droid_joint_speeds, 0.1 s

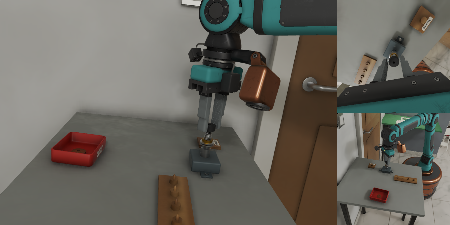R joints 48 17 79 0 84 -168, 572 -573 97, 0 1 -100, -87 -49 0, 33. Camera 825 17 293, -25 -93 -27, -97 23 11

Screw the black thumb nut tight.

[0.00, 0.00, 0.00, 0.00, 0.00, 0.00, 0.97]
